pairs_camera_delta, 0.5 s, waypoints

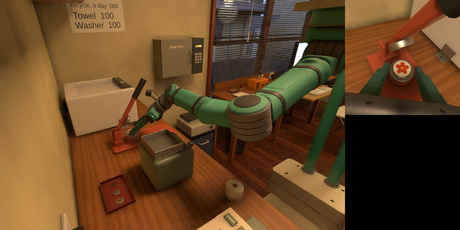R -191 67 897, -73 59 35, 9 -42 90, 63. Camera 1332, -2 -91 -42

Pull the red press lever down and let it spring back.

position x=+47 y=-67 z=-45 rotation rx=+0.0 ry=-8.5 rz=-7.8
